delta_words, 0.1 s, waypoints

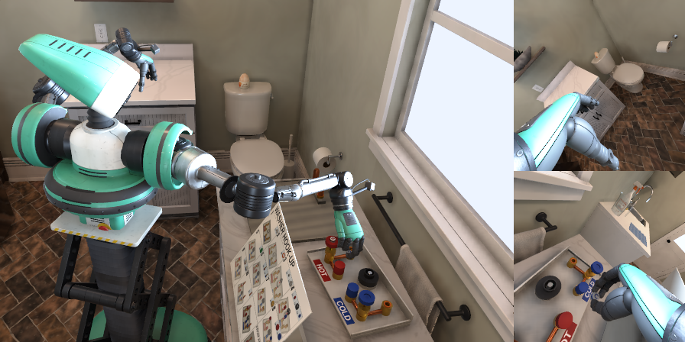R 323 907 924, -1 100 0, 32 0 -95, 9, tips 15 34 124, 24 60 126, 7 58 125, -10 43 56, -22 42 51. L -394 647 1535, 0 100 0, -22 0 -97, 96, tips 15 12 123, 21 -106 124, 4 -106 125, -13 -107 122, -28 -104 102. Base. Camera 1884, 3 56 83, 100 -4 0

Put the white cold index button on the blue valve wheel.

R right 30 down 14 near 95 cw 19 close 9t501511497i498494498m500496498r500500500l501500501 L left 1 tipaway 0 B500500500
